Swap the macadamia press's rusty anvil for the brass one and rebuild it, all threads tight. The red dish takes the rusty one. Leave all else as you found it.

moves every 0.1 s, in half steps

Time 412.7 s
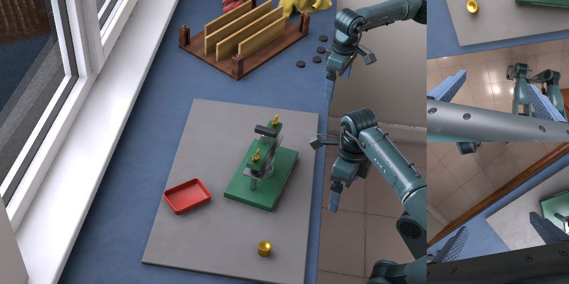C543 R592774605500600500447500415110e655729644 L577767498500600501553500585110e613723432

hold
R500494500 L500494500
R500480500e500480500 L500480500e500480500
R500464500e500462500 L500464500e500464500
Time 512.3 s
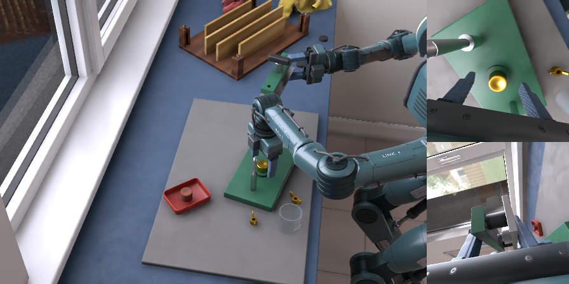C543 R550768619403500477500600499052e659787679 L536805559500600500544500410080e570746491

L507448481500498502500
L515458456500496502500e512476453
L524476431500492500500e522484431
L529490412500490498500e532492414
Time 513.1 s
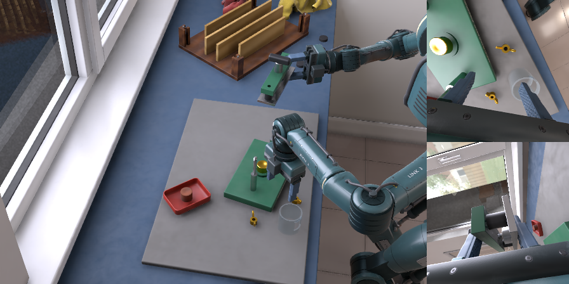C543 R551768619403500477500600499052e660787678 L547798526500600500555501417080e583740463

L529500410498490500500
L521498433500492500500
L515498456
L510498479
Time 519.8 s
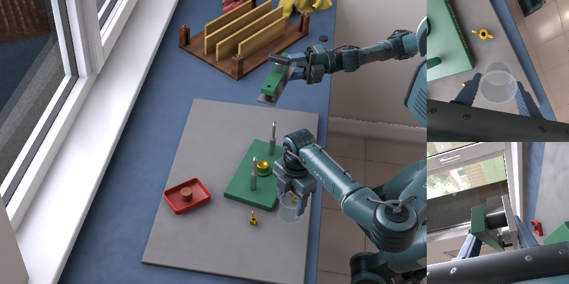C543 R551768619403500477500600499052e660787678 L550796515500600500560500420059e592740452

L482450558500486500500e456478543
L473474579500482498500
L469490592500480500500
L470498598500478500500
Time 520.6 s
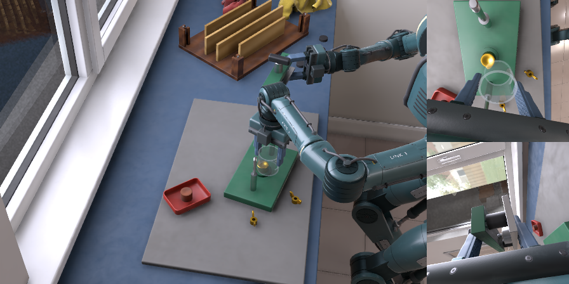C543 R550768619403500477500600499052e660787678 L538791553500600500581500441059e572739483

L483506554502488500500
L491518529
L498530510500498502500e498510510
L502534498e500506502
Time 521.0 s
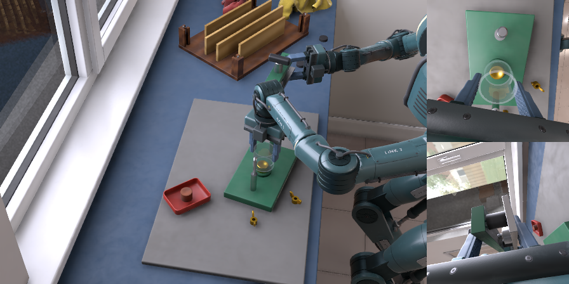C543 R551768619403500477500600499052e660787678 L536796558500600500583500444059e570740491

L500528498e500506500
L500516498e500506500
Le500504500
L502498500
hold
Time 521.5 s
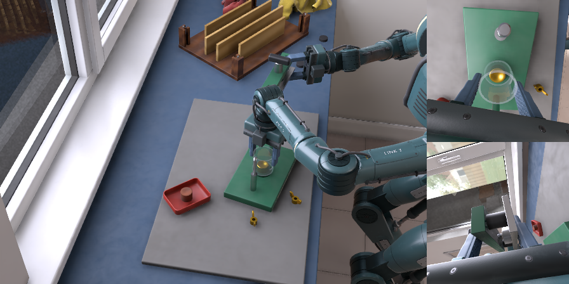C543 R551768619403500477500600499052e660787678 L536799558500600500583500444059e570742491

hold
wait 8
L502504498
L502510498
L502512500
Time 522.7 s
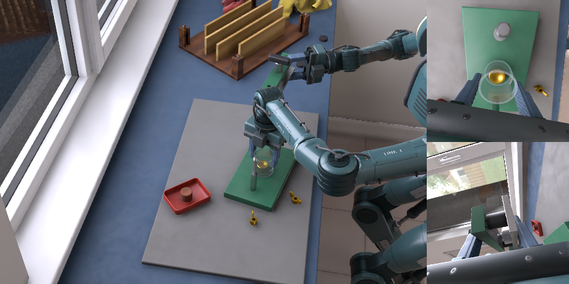C543 R551768619403500477500600499052e660787678 L536801558500600500583500444059e570742491

L502510500
L502510500
L500510498
hold
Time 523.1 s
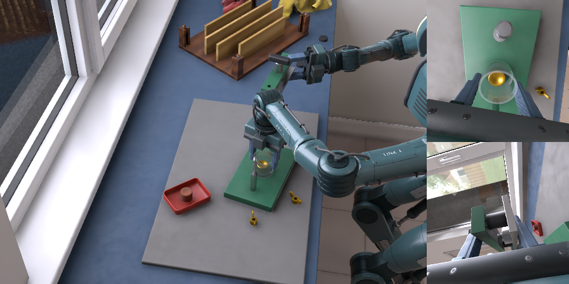C543 R551767619403500477500600499052e660787678 L536803558500600500583500444059e570743491

hold
hold
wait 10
L500504500500500500516
hold
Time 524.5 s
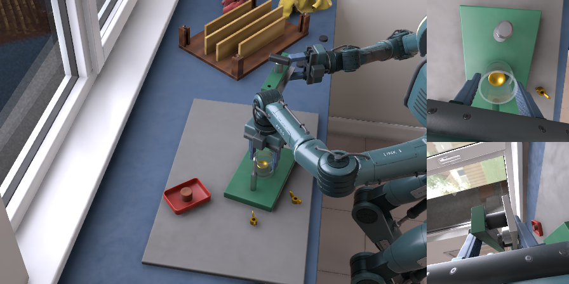C543 R551768619403500477500600499052e660787678 L536803558500600499583500444065e570743491

hold
hold
L502494498
L502486498
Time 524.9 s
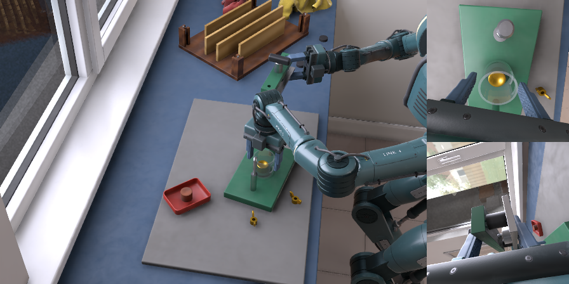C543 R550768619403500477500600499052e660787678 L536803558500600500583500444075e570743491

R501490496 L502472498500498500500
R498490488 L505456497500494500500
R496490475 L510448489500484500500
R493490456 L522458475500464500500
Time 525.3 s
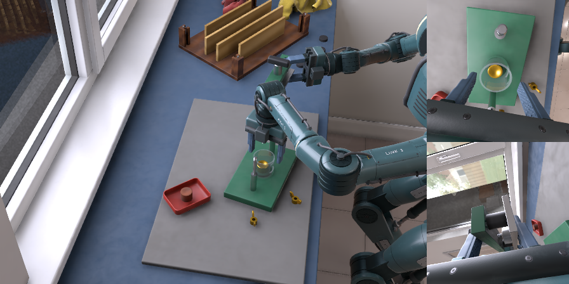C543 R550768616403500477500600499052e658789677 L537794557500600500588500452075e570740489

R489490441 L537474460500442500500
R485490429 L550486445500422500500e523494433
R484490424 L557496438500410500500e528492428
R485490420 L559504437500404498500
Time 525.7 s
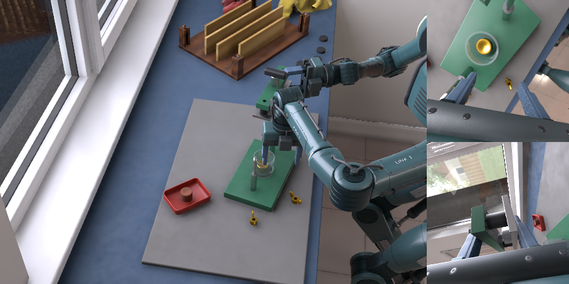C543 R546768601403500478500600499052e649795666 L548792545499600500600501508075e575738477

R485492418 L557510438500408498500
R485488418 L547520449500424498500
R487490419 L536538463498444498500
R487490421 L519554481498468498500
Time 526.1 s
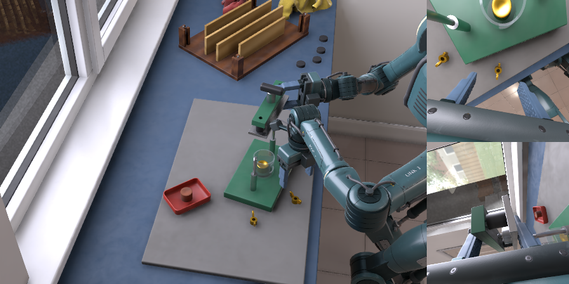C543 R542768584403500478500600499052e639801651 L557798536500600500584500555075e581741465

R486490425 L509562493500486500500
R488490435 L502552498
R492492448493500505500 L502534500
R496494465 L502514500
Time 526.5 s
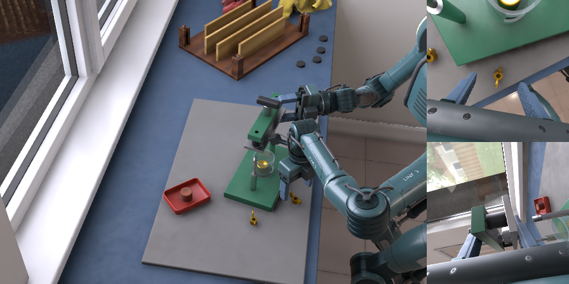C543 R540768572402500478500600499052e633803637 L557807535500600500582500558075e582746464

R500502478 L502504500
R500508490
R501510494
R502510498
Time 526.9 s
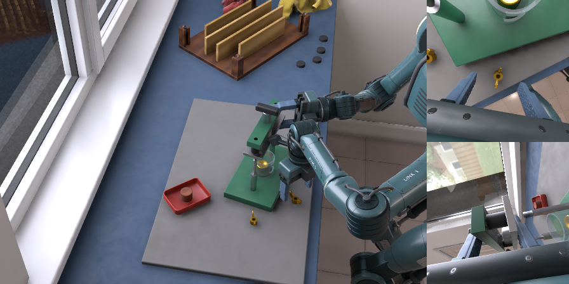C543 R539771569402500478500600499052e634804635 L557808535500600500582500557075e582746464

R504508499
hold
R502494500
hold
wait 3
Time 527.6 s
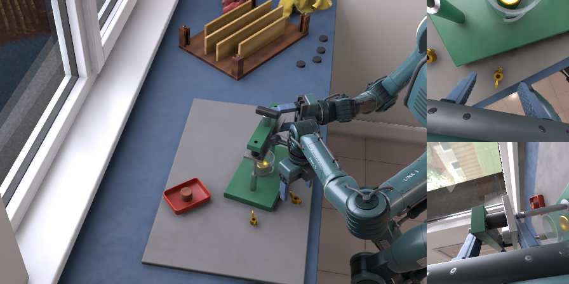C543 R539773569403500478500600499052e636805635 L557808535500600500582500557075e582746464

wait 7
R502494500
R504498501
R504502501
R504502501
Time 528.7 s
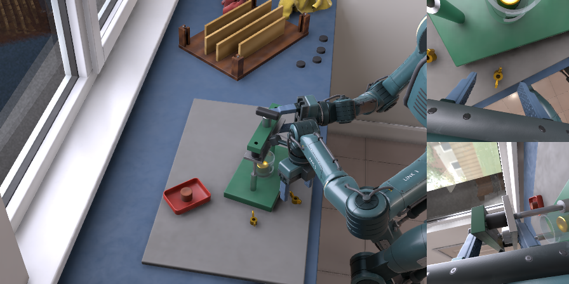C543 R540775569402500478500600499052e637806635 L557808535500600500582500557075e582746464

R502502500
R502502500
R502500500
R502500500
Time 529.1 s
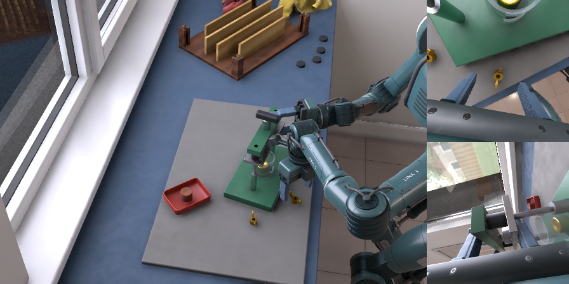C543 R540777569402500478500600499052e638806635 L557808535500600500582500557075e582746464

R502496498
hold
hold
hold
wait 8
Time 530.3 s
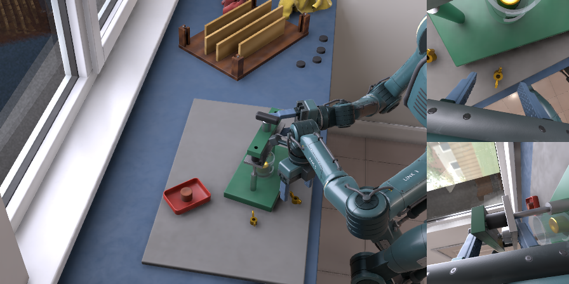C543 R540778569402500478500600499052e639806634 L557808535500600500582500557075e582746464

R502494500
R502500500
R502502500
R502502500
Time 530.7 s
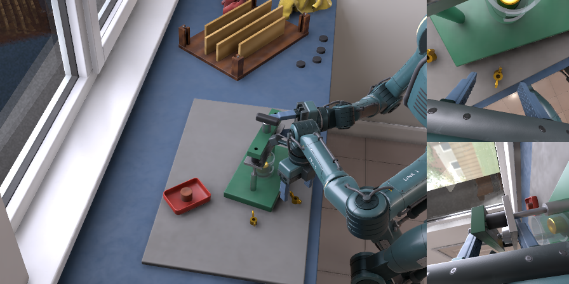C543 R540779569403499478499600499052e640807634 L557808535500600500582500557075e582746464

R502506500
R502504500
R502492500
hold
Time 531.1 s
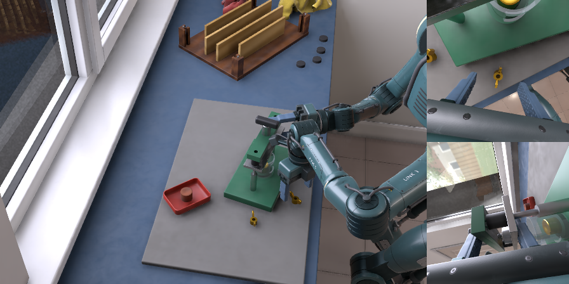C543 R540782569403500478500600499052e641807634 L557808535500600500582500557075e582746464

hold
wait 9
R502492500
R502498498
R502502500
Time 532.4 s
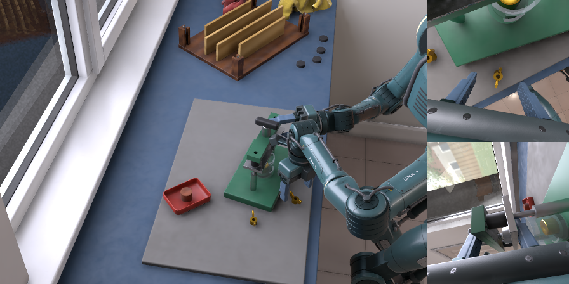C543 R540783569402500478500600499052e641808634 L557808535500600500582500557075e582746464

R502502500
R502500500
R502500498
R502500498
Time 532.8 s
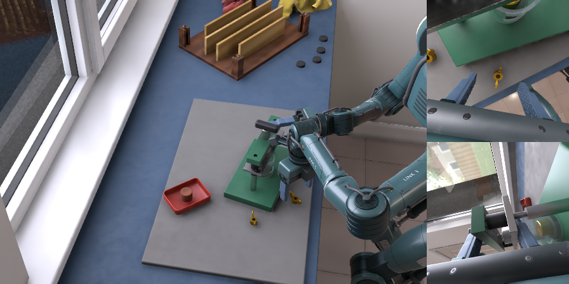C543 R540786569402500478500600499052e643808634 L557808535500600500582500557075e582746464

R502498500
R502498500
hold
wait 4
R502498500493500503500
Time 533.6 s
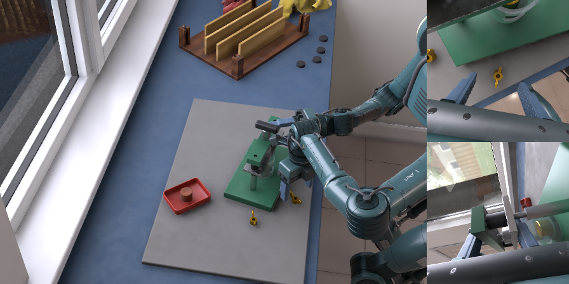C543 R540786569403499478499600500052e643808634 L557808535500600500582500557075e582746464

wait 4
R502494500
R502492500
R502492502
R503492505
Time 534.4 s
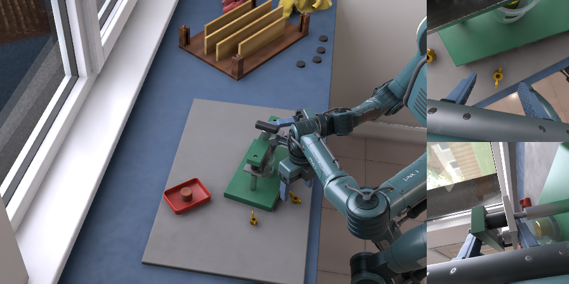C543 R540786569403500477500600500052e643808634 L557808535500600500582500557075e582746464

R501492504
R499492504
hold
R498492502
R498492500
hold
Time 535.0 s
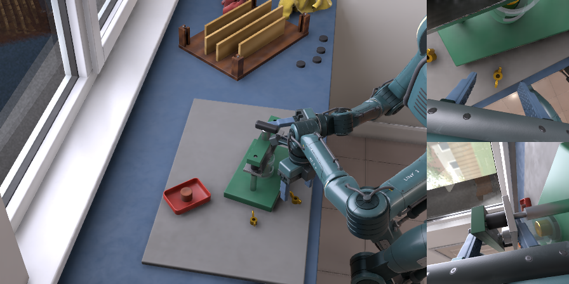C543 R540786569403500478500600500052e643808634 L557808535500600500582500557075e582746464

R498494498
R501494496
hold
R503494496
R505494497
R506494499
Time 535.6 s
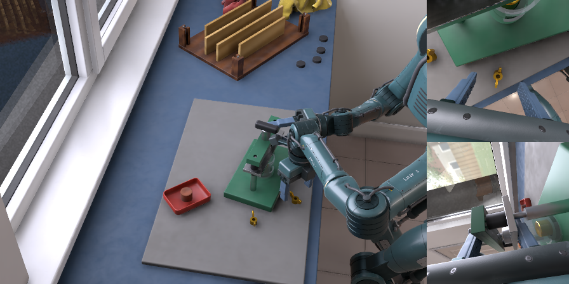C543 R540786569402500478500600500052e643808633 L557808535500600500582500557075e582746464

hold
R506492501
R504492503
hold
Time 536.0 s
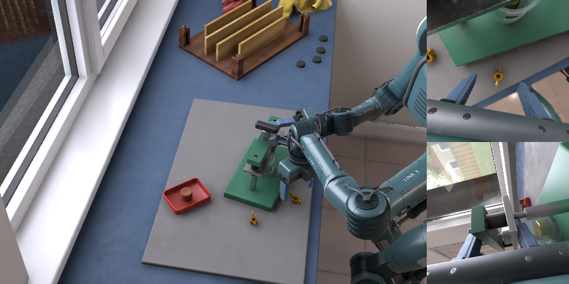C543 R540786569403500477500600500052e643808634 L557808535500600500582500557075e582746464

R502494502
R502496500
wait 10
R502494500
R502492500
R502492502
R503492505
R501494504
R499494504
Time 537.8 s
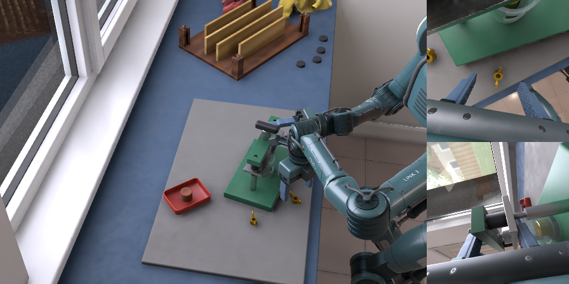C543 R540786569403500477500600500052e643808634 L557808535500600500582500557075e582746464

R497494504
R496494501
hold
R496494497
R498494498
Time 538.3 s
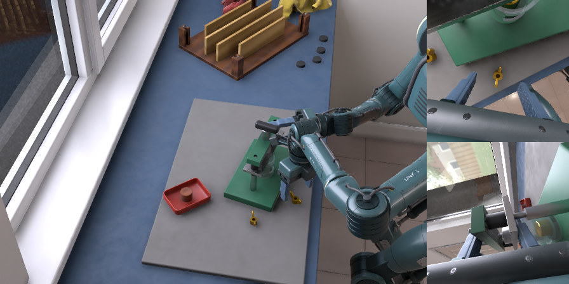C543 R540786569402499478499600500052e643808633 L557808535500600500582500557075e582746464

R501494496
R503482496
R505480497
R505480497
R506480499
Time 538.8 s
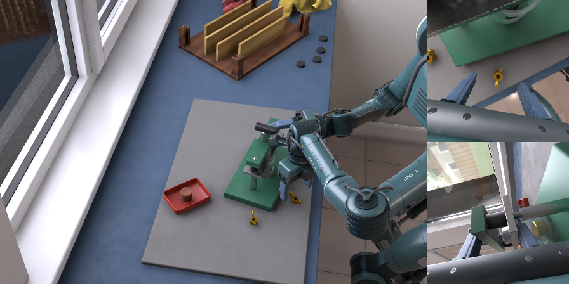C543 R540787569402501478501600499052e643808633 L557808535500600500582500557075e582746464

hold
R506480501
R506480503
R503482505
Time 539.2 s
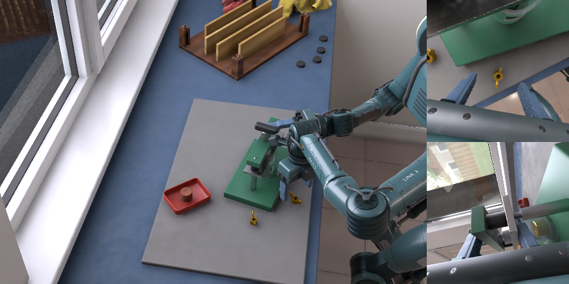C543 R540787569403501477501600499052e643808634 L557808535500600500582500557075e582746464

R502484500
R500486498
hold
hold
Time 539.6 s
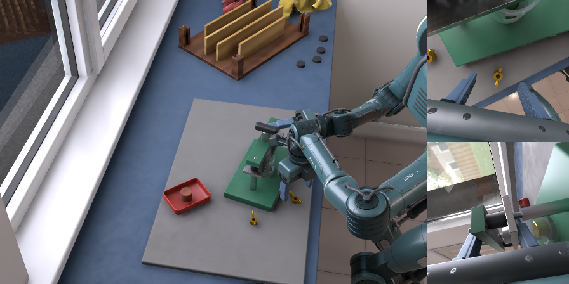C543 R540787569403500478500600499052e643808633 L557808535500600500582500557075e582746464

R502486500
hold
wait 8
R502492500
R502498500
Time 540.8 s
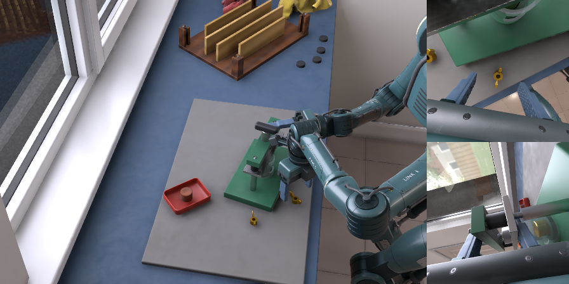C543 R540787569403500478500600499052e643808633 L557808535500600500582500557075e582746464

R502502500
R502500500
R502498498
R502498498
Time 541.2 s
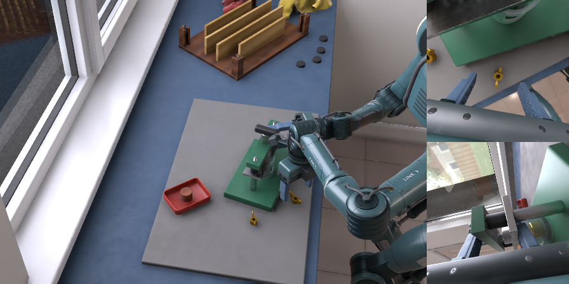C543 R539790569403500478500600499052e645809633 L557808535500600500582500557075e582746464

R502496498
hold
R502492500
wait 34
R502496500498500500524 L502510498500500500497
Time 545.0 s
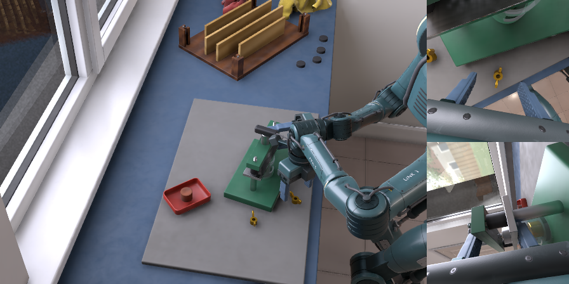C543 R539790569403500478500600499053e645809632 L557808535500600500582500557075e582746464

R500500500500498498500 L504520499
L502530498
R502510502500500498500 L500534500
R513506506 L500532502
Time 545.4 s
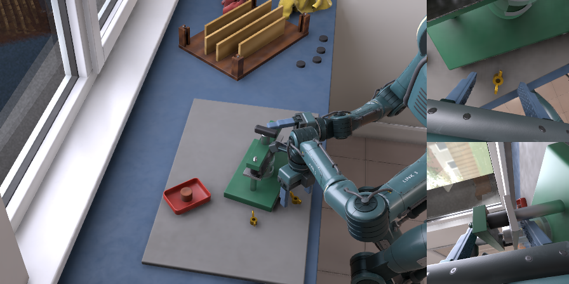C543 R540790569403501477501600499076e644809633 L557815535500600500582500557072e582748464

R529502509 L500522502
R545500511 L502512500500500500497
R555502513e541504523
R558502516e546502528 L500500500500500500497
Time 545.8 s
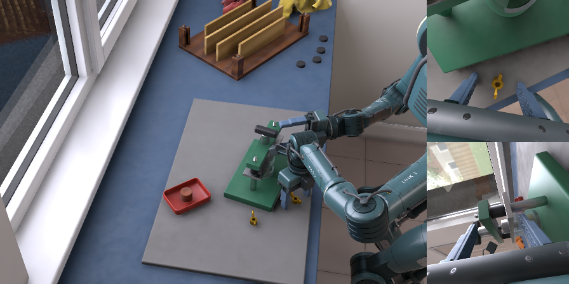C543 R550790572403501477501600499076e651810637 L557817535500600500582500557066e582750465

R557500522
R553500535 L500500500500500500497
R551500549
R548500567 L500500500500500500497
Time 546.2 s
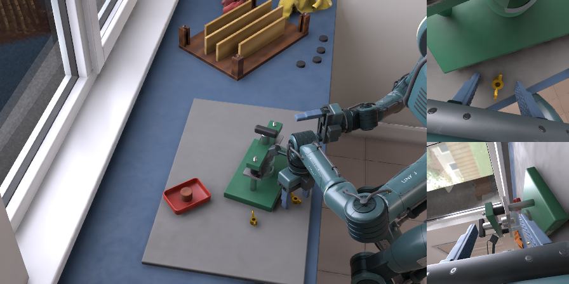C543 R561790580403501477501600499076e662809645 L557817535500600500582500557060e582750465

R546498579
R543498582 L500500500500500500497
R537500573
R526500551 L500498500500500500497
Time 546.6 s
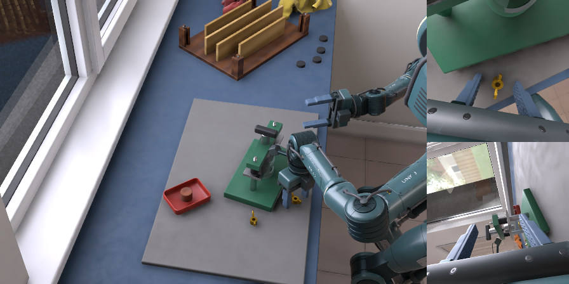C543 R570790596403501477501600499076e675802660 L557817535500600500582500557054e583750465

R517500533
R508500515 L500500500500500500497
L500500500
R500500500 L500500500500500500497
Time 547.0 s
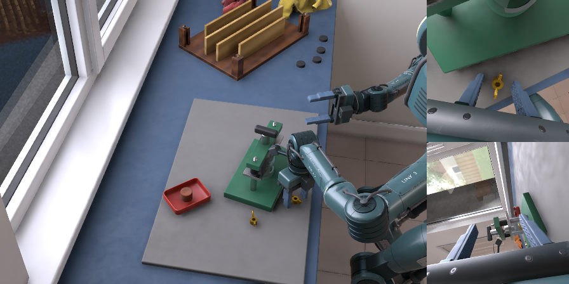C543 R571790599403501477501600499076e679800663 L557817535500600500582500557048e583750465

hold
L500500500500500500497
hold
L498500500500500500497
